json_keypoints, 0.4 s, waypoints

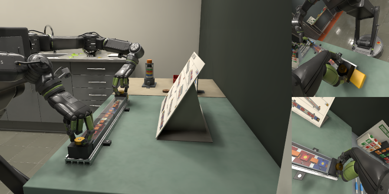R 481 -286 71, 0 0 -100, 98 -18 0, 20, tips 9 28 124, 25 60 125, 3 65 125, -10 43 56, -22 42 51. L 483 258 69, 0 -1 -100, 52 85 0, 43, tips 16 -18 124, 24 -75 125, 7 -76 125, -10 -40 66, -21 -39 59. Base. Camera 743 -874 368, -12 95 -28, 99 12 0
{"right": {"points": [481.3, -285.4, 191.3, 461.8, -282.2, 71.3, 501.0, -289.3, 71.4], "thumb": [9.3, 28.1, 123.8], "index": [25.3, 60.5, 125.1], "middle": [2.9, 65.5, 125.5], "ring": [-10.2, 42.8, 56.1], "little": [-21.8, 41.6, 51.1]}, "left": {"points": [482.3, 258.7, 188.6, 499.3, 284.7, 68.5, 466.3, 231.1, 68.7], "thumb": [15.6, -17.6, 124.1], "index": [24.0, -75.2, 125.3], "middle": [6.7, -75.7, 124.9], "ring": [-10.2, -40.3, 66.2], "little": [-21.4, -39.2, 59.4]}, "base": [0.0, 0.0, 0.000]}

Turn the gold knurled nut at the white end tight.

{"right": {"points": [481.7, -287.2, 191.6, 450.2, -282.0, 71.4, 514.5, -294.6, 71.9], "thumb": [14.4, 15.4, 123.7], "index": [24.6, 77.0, 125.1], "middle": [4.8, 75.7, 125.3], "ring": [-10.1, 41.1, 60.3], "little": [-20.8, 39.5, 55.2]}, "left": {"points": [482.5, 258.6, 188.6, 499.4, 284.6, 68.5, 466.5, 231.0, 68.7], "thumb": [15.4, -17.8, 124.1], "index": [23.6, -75.7, 125.2], "middle": [6.7, -75.6, 124.9], "ring": [-10.2, -40.4, 66.4], "little": [-20.7, -38.9, 59.5]}, "base": [0.2, 0.0, 0.000]}
